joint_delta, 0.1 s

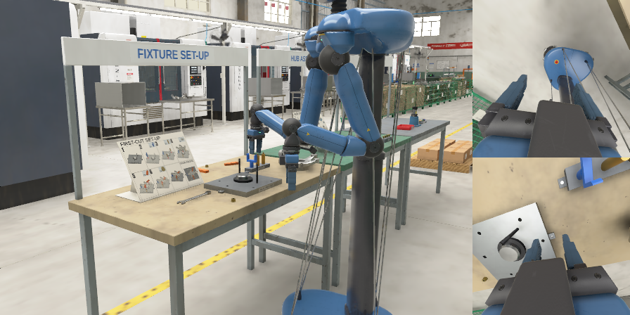R joints 36 3 114 0 -114 7, 377 -428 997, 4 -3 -100, -68 -74 -1, 45. L joints 4 -31 141 0 -110 -4, 235 226 991, 0 0 -100, 0 -100 0, 94. Torso joints 806. Base. Camera 373 1862 1432, 5 -98 -20, -100 -5 -1

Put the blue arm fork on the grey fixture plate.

R547568415496502427500 L499500500499500501500 B500500500
